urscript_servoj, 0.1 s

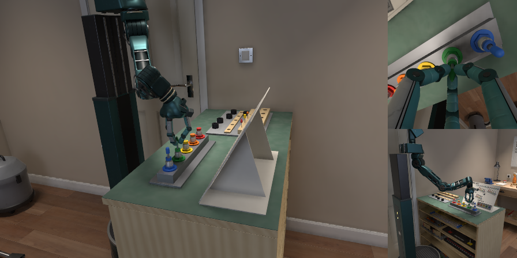R joints 52 42 71 42 -105 108, 455 -362 977, 1 -1 -100, -83 -56 0, 7, tips 0 -12 152, 10 6 152, -10 6 152. Torso joints 730. Base. Camera 905 -1141 1332, -41 85 -33, 91 42 -7
servoj([0.9040, 0.7350, 1.2465, 0.7257, -1.8291, 1.8929])
rq_move(243)
set_thumb([0.000, -0.012, 0.152])
set_index([0.010, 0.006, 0.152])
set_middle([-0.010, 0.006, 0.152])
set_torso([0.730])
set_base([0.000, 0.000, 0.0000])

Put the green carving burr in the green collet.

servoj([0.9044, 0.7266, 1.2312, 0.7222, -1.8099, 1.8752])
rq_move(255)
set_thumb([0.000, 0.000, 0.146])
set_index([-0.005, -0.002, 0.143])
set_middle([0.005, -0.003, 0.142])
set_base([0.000, 0.000, -0.0004])
